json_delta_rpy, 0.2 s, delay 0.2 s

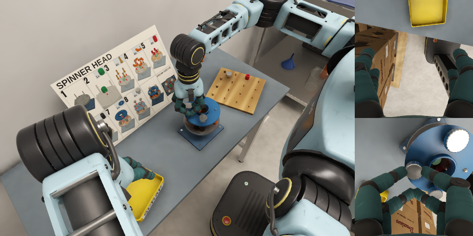R 420 50 163, -6 6 -100, -75 -66 0, 17, tips 19 -16 130, 19 17 130, -19 4 126, -19 -5 126. L 351 390 316, 0 0 -100, 0 -100 0, 112, tips 19 66 131, 19 -66 131, -19 -66 131, -19 66 131. Base. Camera 184 406 739, 36 -44 -82, -82 -57 -5

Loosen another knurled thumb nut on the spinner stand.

{"right": {"position": {"x": 0.6, "y": 0.3, "z": 0.1}, "grip": 0.02}}
